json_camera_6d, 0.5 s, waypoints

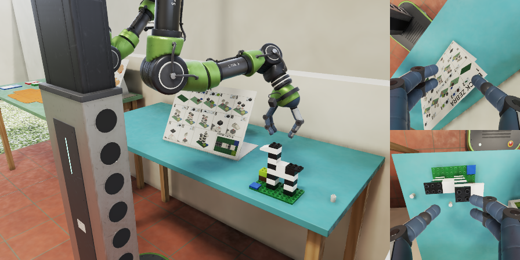R 279 4 1005, 2 93 37, -78 -22 59, 43, tips 0 -31 145, 12 30 146, -12 30 146. L -142 -341 1404, 2 94 35, 9 -35 93, 50, tips 0 34 145, 12 -33 146, -12 -33 146. Base. Camera 581, -2 -94 -35
{"right": {"position": [0.279, 0.004, 1.005], "rotation": [-0.630, 0.302, -0.716, -0.776, -0.222, 0.590], "gripper": 0.043, "thumb": [0.000, -0.031, 0.145], "index": [0.012, 0.030, 0.146], "middle": [-0.012, 0.030, 0.146]}, "left": {"position": [-0.142, -0.341, 1.404], "rotation": [-0.996, -0.009, 0.094, 0.091, -0.349, 0.933], "gripper": 0.050, "thumb": [0.000, 0.034, 0.145], "index": [0.012, -0.033, 0.146], "middle": [-0.012, -0.033, 0.146]}, "base": [0.000, 0.000, 0.000]}

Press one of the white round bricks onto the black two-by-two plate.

{"right": {"position": [0.420, 0.108, 0.974], "rotation": [-0.697, 0.272, -0.664, -0.717, -0.232, 0.658], "gripper": 0.044, "thumb": [0.000, -0.031, 0.145], "index": [0.012, 0.030, 0.146], "middle": [-0.012, 0.030, 0.146]}, "left": {"position": [-0.141, -0.341, 1.404], "rotation": [-0.996, -0.009, 0.093, 0.091, -0.350, 0.932], "gripper": 0.050, "thumb": [0.000, 0.034, 0.146], "index": [0.012, -0.033, 0.146], "middle": [-0.012, -0.033, 0.146]}, "base": [0.000, 0.000, 0.000]}
